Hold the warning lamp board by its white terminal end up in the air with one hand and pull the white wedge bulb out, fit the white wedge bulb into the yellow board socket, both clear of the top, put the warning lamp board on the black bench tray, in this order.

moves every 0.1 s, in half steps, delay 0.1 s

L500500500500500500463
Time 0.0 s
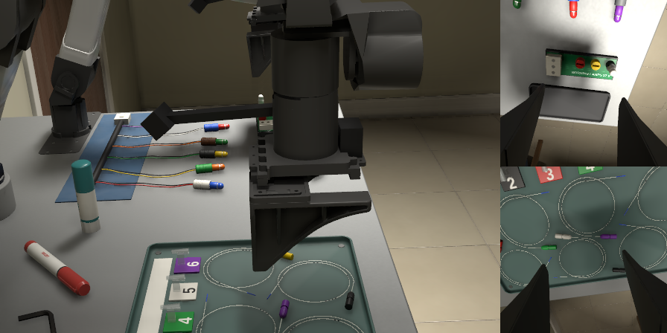C524 R497585391496600501500499600075 L497585539498600500500500600075

L501508492499498497500
L504520480499496493500
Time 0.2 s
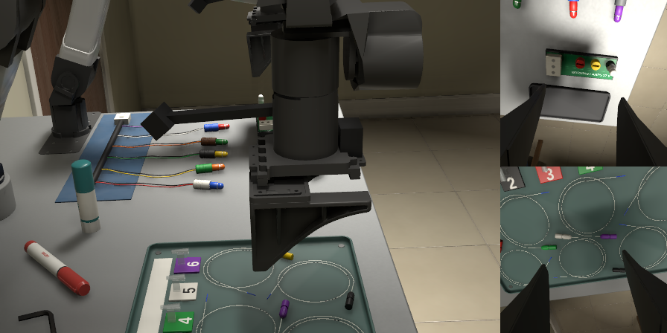C524 R497585391496600501500499600075 L498586539499600500500500600051

L506538466499492488500
L510554452501488483500
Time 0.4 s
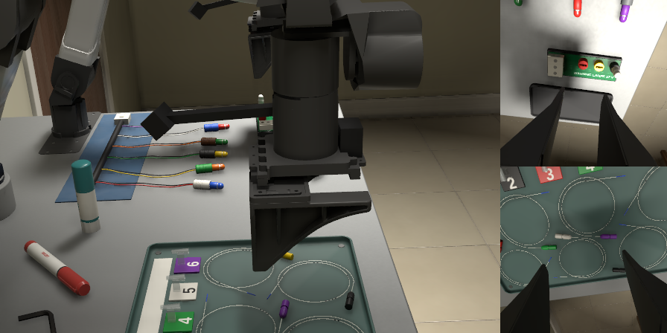C524 R497585391496600501500499600075 L498590535503600499496501600038

L513554451501488483500
L511542461500490485500
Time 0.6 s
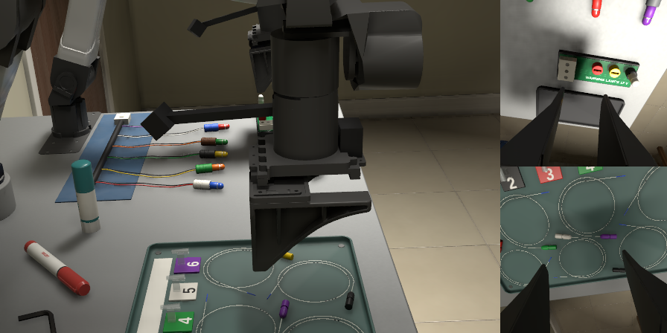C524 R497585391496600501500499600075 L499595531507600500493501600038

L506524476
L500510489
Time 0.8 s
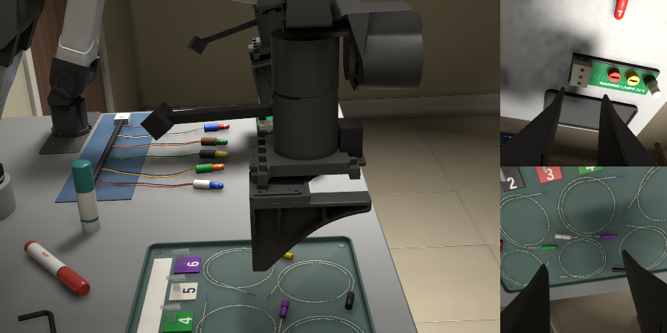C524 R497585391496600501500499600075 L500598529511599500491501600038

hold
hold
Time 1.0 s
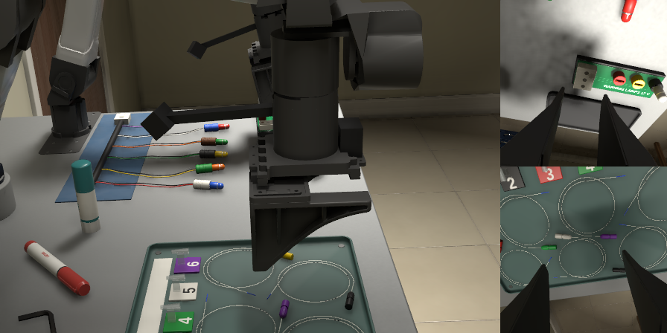C524 R497585391496600501500499600075 L500598528511599500491501600038

L499518502
L500538504502500501500
L500548504
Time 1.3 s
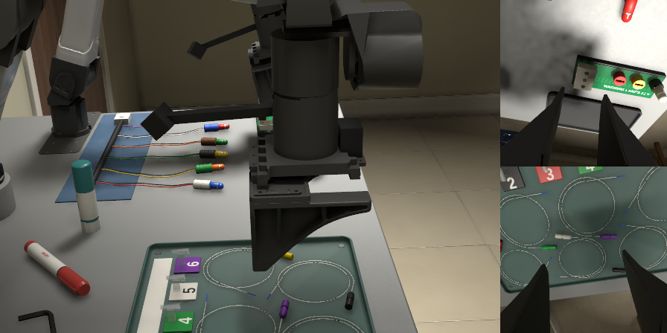C524 R497585391496600501500499600075 L500600529511599500490501600038

L502546501502502501500
L500540500
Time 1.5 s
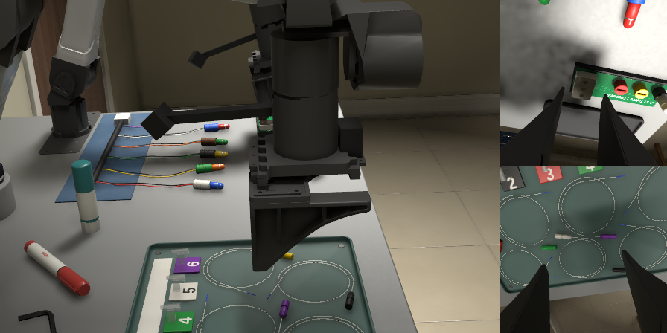C524 R497585391496600501500499600075 L500604529511599500491501600038

L499532502
L497522503
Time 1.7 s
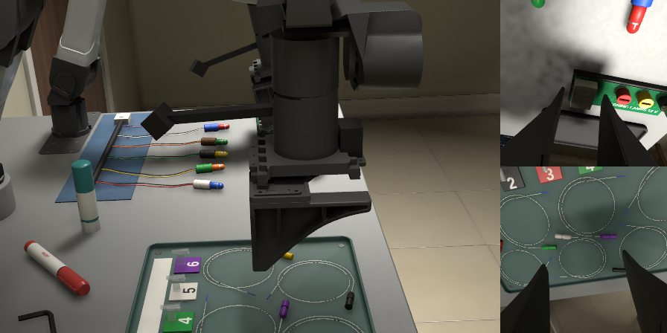C524 R497585391496600501500499600075 L500608528511599500491501600038

hold
L497512501
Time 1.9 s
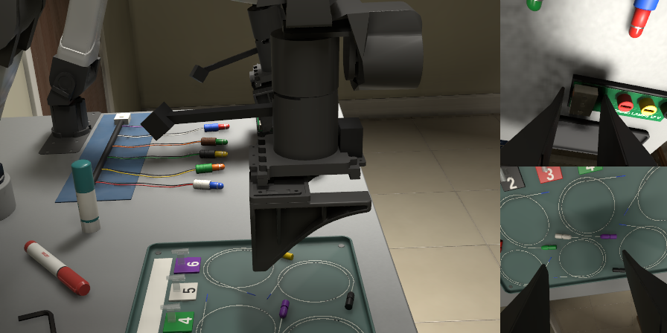C524 R497585391496600501500499600075 L500608529511599500491501600038

L497512501501500503462
hold
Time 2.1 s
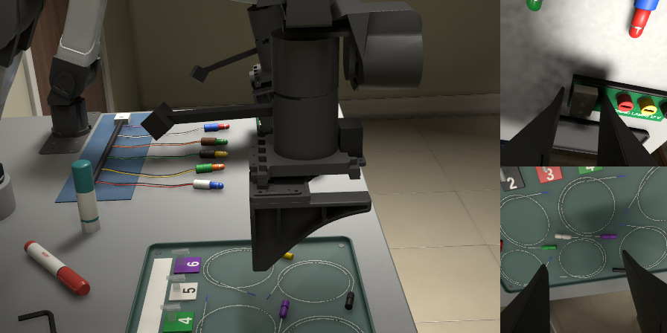C524 R497585391496600501500499600075 L500608529511599500491501600036

hold
hold
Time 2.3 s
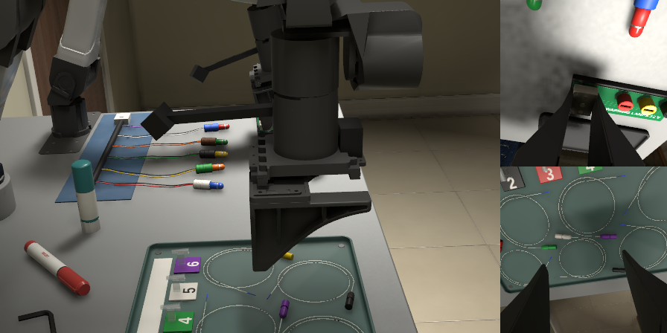C524 R497585391496600501500499600075 L500608529511599500491501600021

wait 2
R498504510502502501500 L495488496503506499500
R492508523506504501500 L491462491505514498500
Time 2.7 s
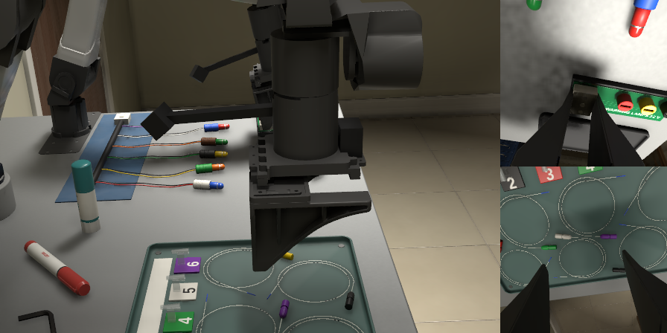C524 R497585391496600501500499600075 L500608528511599500492501600021

R486516537510508502500 L482430481511528496500
R482518551514512504500 L479412469514542493500
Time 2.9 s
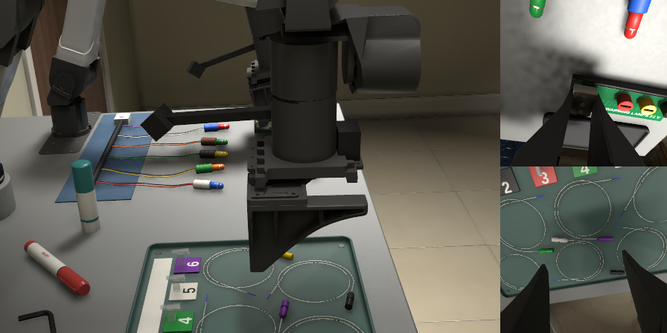C524 R496586394495600504503496600075 L498603527511599502500498600021

R476522568517514505500 L470422458517554490500
R472522582522518505500 L461446454521562492500
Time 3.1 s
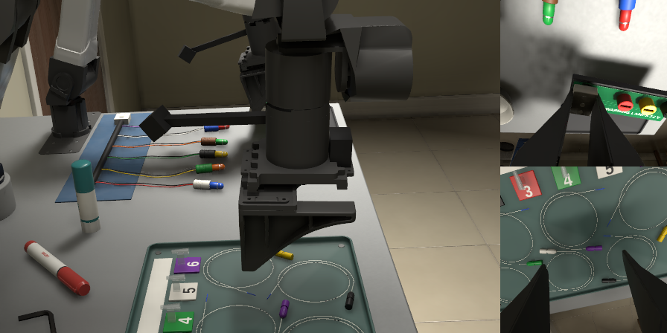C524 R493589402493599511509489599075 L495595522515599506522491597021

R469518594525520507500 L458466451524568491500
R471508599525520509460 L460478447524568491500
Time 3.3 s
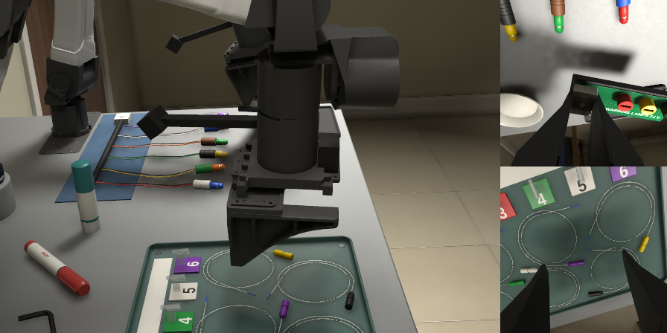C524 R491591409492598518514483598075 L492592518519598509538485591021

R472498602525520509460 L457482448524566491500
R473490604525520509460 L457482448524566491500
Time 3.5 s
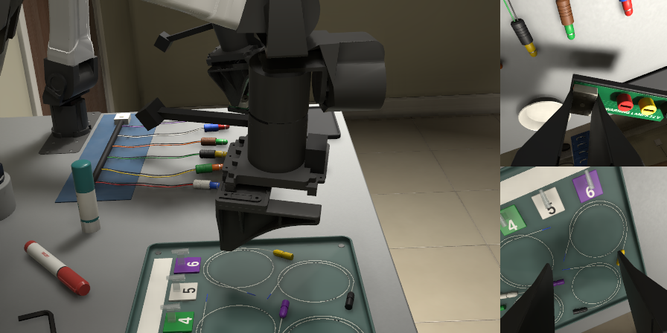C524 R489591418490596526521476595044 L488591513524597511556477579021

R478480604525520509500 L459482449526566492500
R483472602523518508500 L459484449526566492500
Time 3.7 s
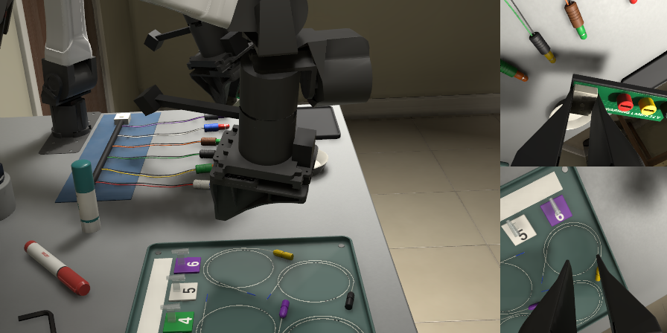C524 R487590428490593535528469591026 L484590508529595512572470563021

R488462602522518505500 L459486449524568491500
R490452601522516505500 L458486451524568491500
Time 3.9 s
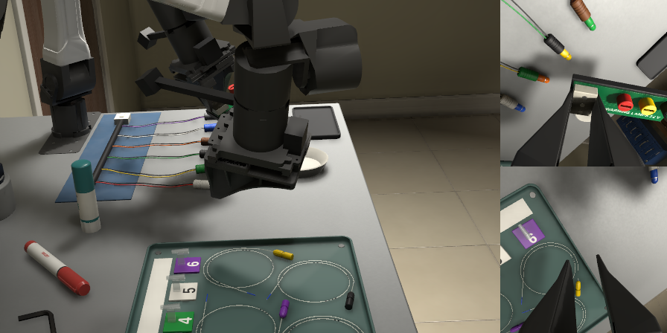C524 R485587438490590542534464587026 L480589503534593513583464543021

R493448600522516505500 L459484449525568489500
R496446597522516505500 L460482447525566489500
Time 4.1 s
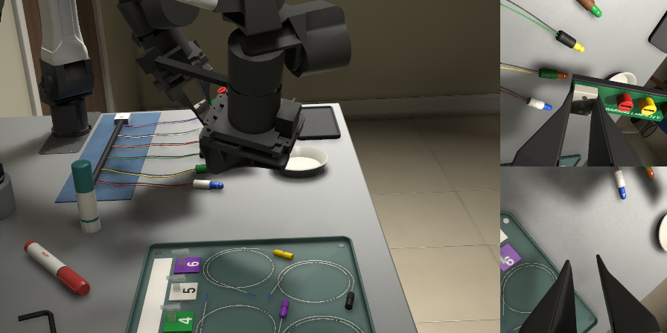C524 R485582447490587548539459582026 L476588498539591511589459520021

R497444595519514506500 L461484450522562490500
R499442591517514505500 L468486455521556492500
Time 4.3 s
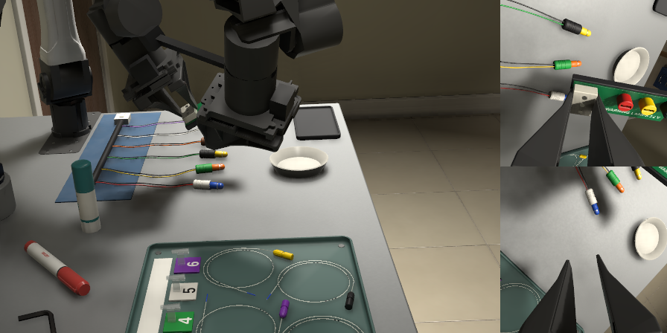C524 R484578456491584554544455578026 L472587493544589509590456498021

R498442589517512505500 L473488466517546492500
R497446582515512506500 L482490477511532494500
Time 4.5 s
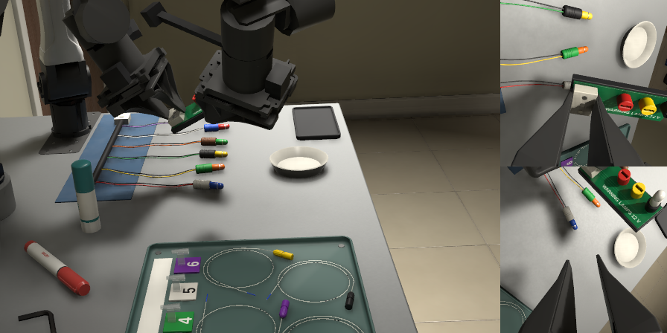C524 R484572464492580559548451573026 L469586489547588506587455481021

R498454569513510506500 L490494489506516496500
R499462556511508505500
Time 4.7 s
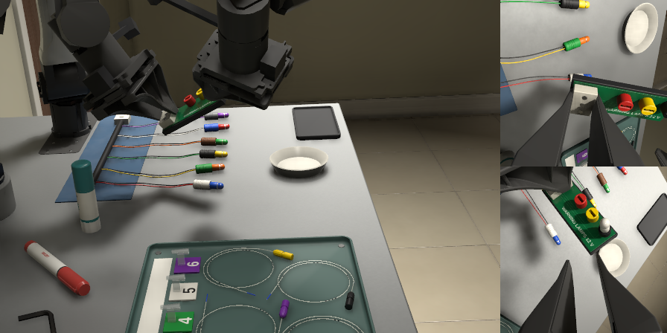C524 R484567471492578563552449569026 L468585488548588505586455474021

R499474541507506503500
R500482529505504502500
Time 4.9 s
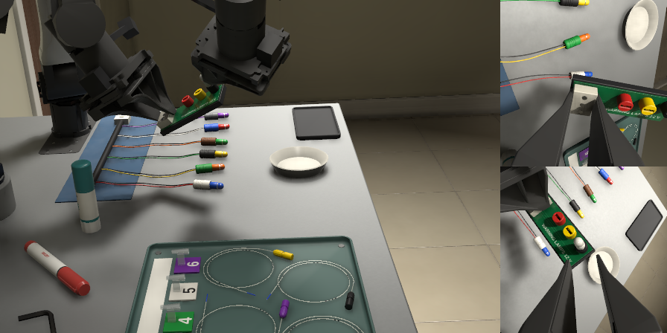C524 R484564475493576565554448567026 L468585487548588505585455474021

hold
hold
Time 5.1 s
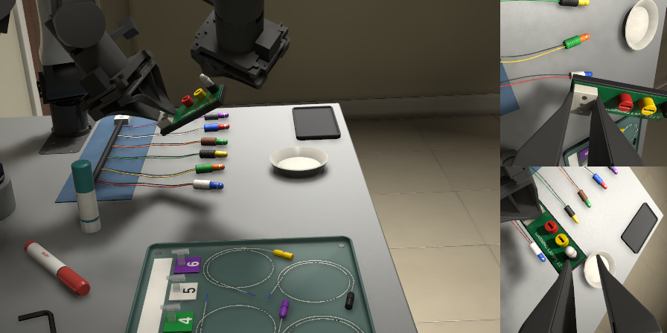C524 R484563476493575566555448565026 L468585487548588505585455474021

R500498504
hold
R500500504
R495504502500502500500
R487512501498506499500
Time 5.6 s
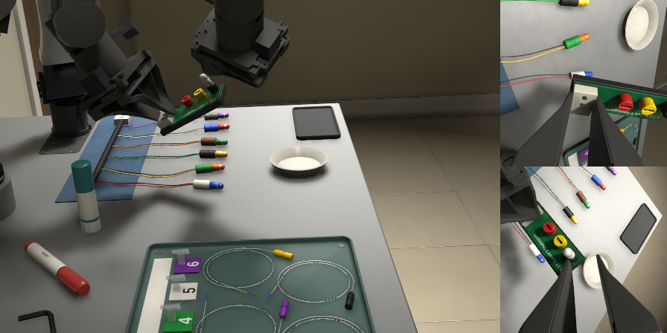C524 R484563476494575566555448565026 L468585487548588505585455474021

R480520500498508499500
R479524502499508497500
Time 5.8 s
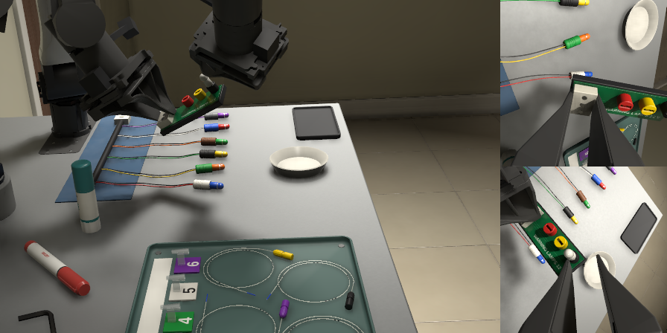C524 R482565476495576565556448565026 L468585487548588505585455474021

R489522506499504497500
R497520507498502499500
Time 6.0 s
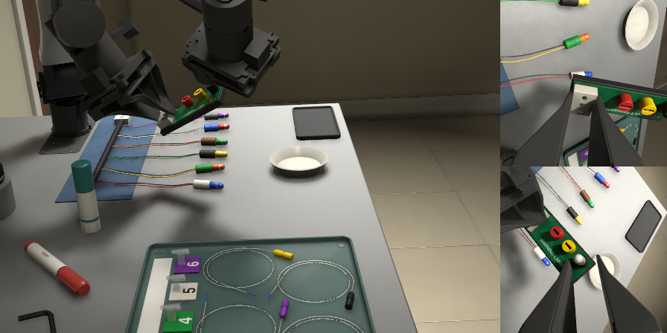C524 R480568477496576565557448563026 L468585487548588505585455474021

R500510504
hold
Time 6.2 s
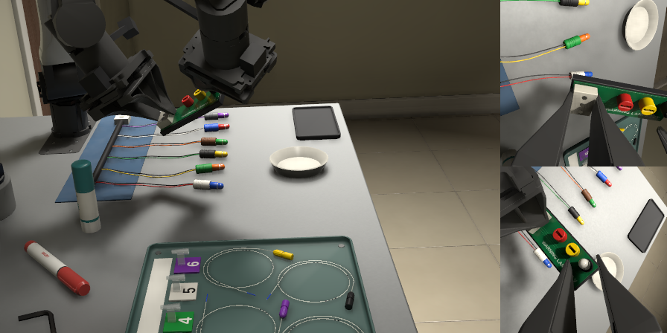C524 R480569477497576565558448563026 L468585487548588505585455474021

R499506502
hold
R500506500499500502482
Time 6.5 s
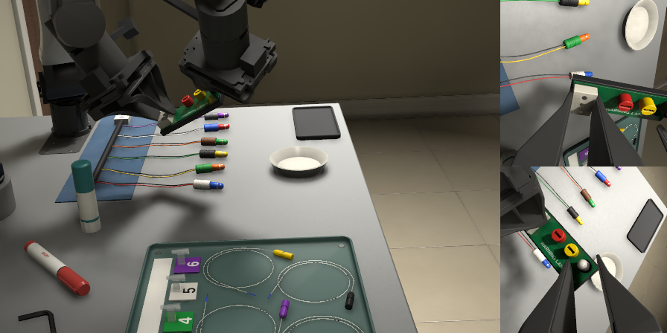C524 R481569477497576565557448563026 L468585487548588505585455474021

hold
R497506503
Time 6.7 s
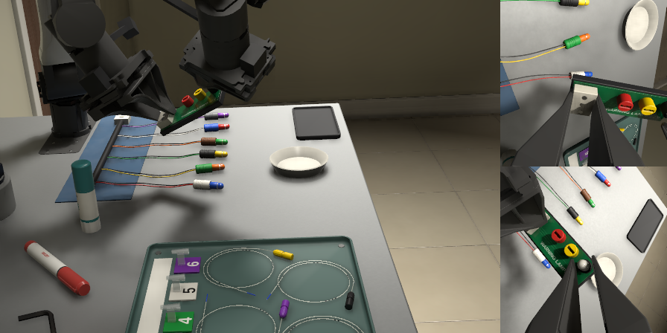C524 R481569477497576565558448563009 L468585487548588505585455474021

R497506503499500502497
hold
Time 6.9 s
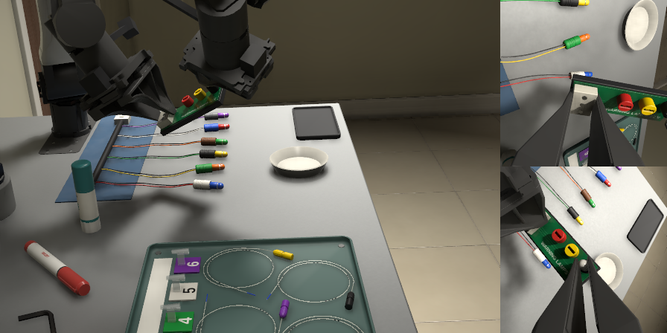C524 R481569477497576565558448563009 L468585487548588505585455474021

R500506500
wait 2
R491488505505496504500 L499506508504500500500
R484472506510494507500 L496518514505500502500
R474458510514490508500 L490526517508500506500
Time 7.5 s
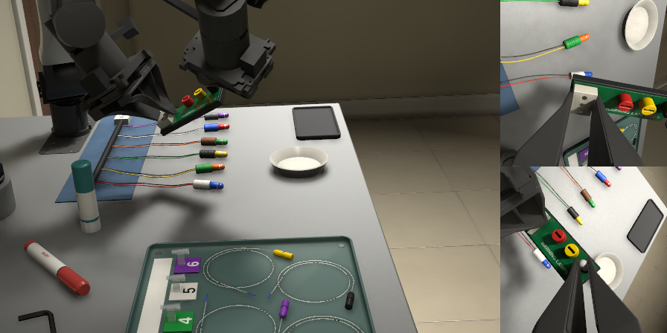C524 R481569477497576565558448563009 L469586488549587505585454474021

R466446513519488511500 L484534526510498511500
R460434515523486512500 L477540531512496516500
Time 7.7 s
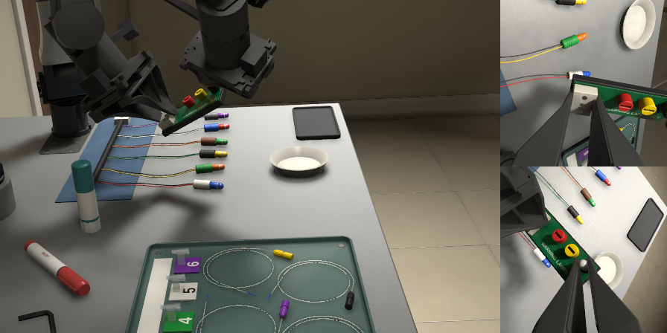C524 R480568477496576565557448563009 L469586487550587505585453474021

R452426518526484511500 L475544537513496521500
R450420519527484512500 L472546538514496522500
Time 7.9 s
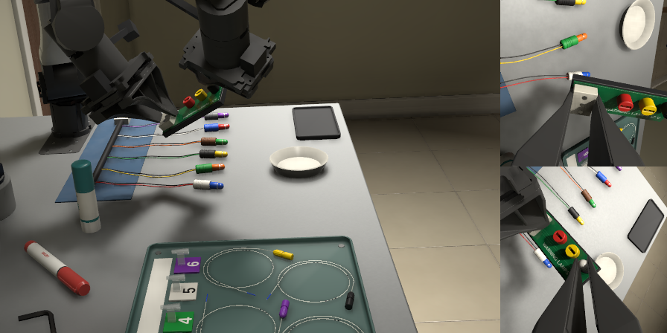C524 R478566477493574567558449563009 L468587489548588507586455474021

R461426518525486507500 L475540532513496519500
R480452511 L486518511
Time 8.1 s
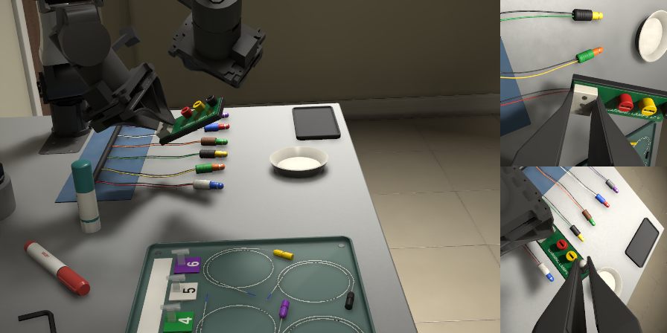C524 R475559479488568572556444561009 L465592493541590513589463472021

L497502501498498504500
L500498500
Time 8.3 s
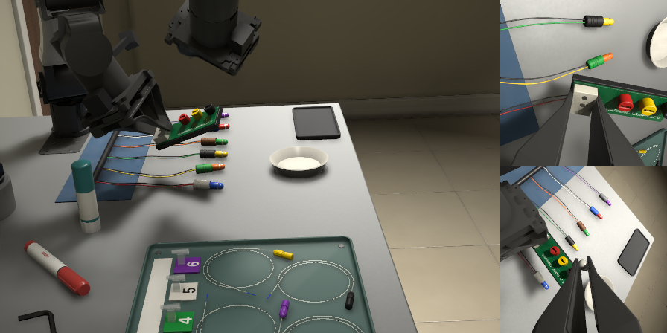C524 R474558480487567573556444561009 L465593493540591513589465473021

hold
R494494499502498501500 L503494499
R495510498495504496500 L508484492495500496500
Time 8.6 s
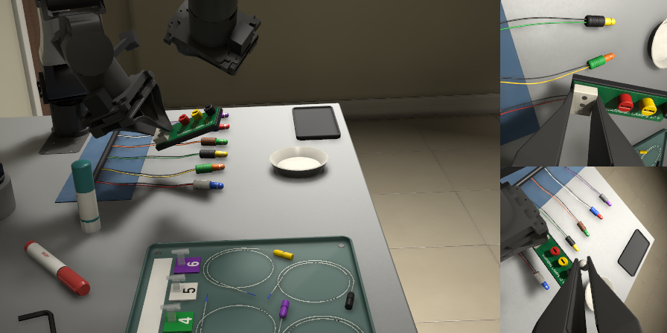C524 R474558479488567573556444561009 L465593493540591513590465473021

R493528497488510492500 L513472482493502490500
R497544492482514492500 L518460475489504486500
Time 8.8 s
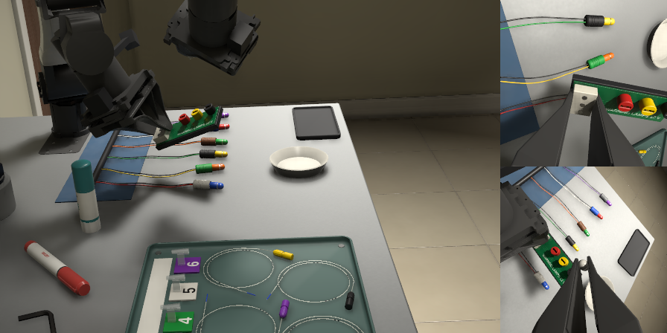C524 R474559479490568572556444561009 L465592492541591512589464473021

R501550492480512491500 L519456471488504484500
R505544494485508494500 L515462476490504487500
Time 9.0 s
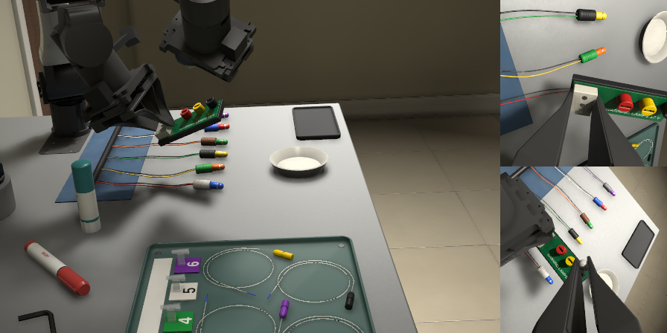C524 R474564479495573568557446562009 L467589490544589508587459474021

R508532497 L513472482493502490500
R505516498 L509482491
